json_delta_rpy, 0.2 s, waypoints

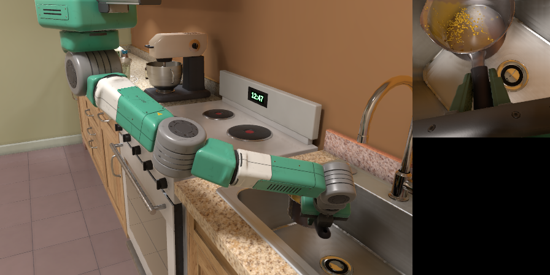R 533 283 889, -30 50 -82, 86 51 0, 25. Base. Camera 816 -533 1441, -59 72 -36, 77 64 1

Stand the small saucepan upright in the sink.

{"arm": {"position": {"x": 2.3, "y": 1.8, "z": -50.0}, "rotation": {"roll": 0.5, "pitch": 0.1, "yaw": 0.0}, "grip": 0.00}, "base": {"forward": -0.2, "left": 0.1, "turn_left": 0.0}}
